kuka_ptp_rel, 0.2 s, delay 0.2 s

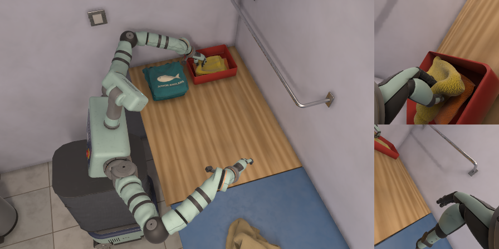R joints 102 100 -68 103 122 -51 13, 601 -313 1033, 27 15 -95, 83 47 31, 81, tips 12 -10 103, 18 89 104, 3 90 105. L joints 113 95 -110 88 104 -38 20, 627 477 863, 8 11 -99, -99 12 -6, 5, tips 9 -29 104, 18 -45 105, 3 -48 106. Torso joints 119. Base. Camera 249 -884 2265, 12 56 -82, 98 -22 0

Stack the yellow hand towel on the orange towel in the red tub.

L: PTP_REL {A1 -0.19, A2 -0.21, A3 0.02, A4 -0.27, A5 0.10, A6 0.19, A7 -0.18}
L: GRIP(11.5)
L: SET_thumb({thumb_x -1.3, thumb_y 19.7, thumb_z 6.0})
L: SET_index({index_x 0.3, index_y -15.8, index_z 4.0})
L: SET_middle({middle_x 0.1, middle_y -11.2, middle_z 2.5})
